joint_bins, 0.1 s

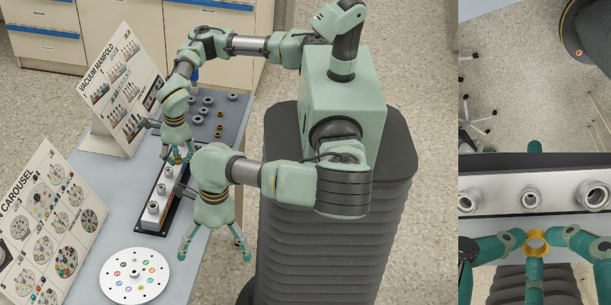R joints 79 29 -87 109 -136 111 -1, 451 -98 977, 0 -1 -100, -71 -70 1, 22, tips 0 -18 146, 17 10 146, -17 10 146. L joints -9 126 11 130 -85 80 -72, 326 360 1162, 0 0 -100, 0 -100 0, 142, tips 0 82 147, 71 -41 147, -71 -41 147. Torso joints 456. Base. Camera 298 1178 2190, 0 -73 -68, -100 -1 1

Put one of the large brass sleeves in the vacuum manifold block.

130 115 126 112 131 125 119 13 128 128 128 128 128 128 128 128 128 128 128 128 128 128 128 128 255 128 128 128 128 128 128 128 128 128 128 128 128 128
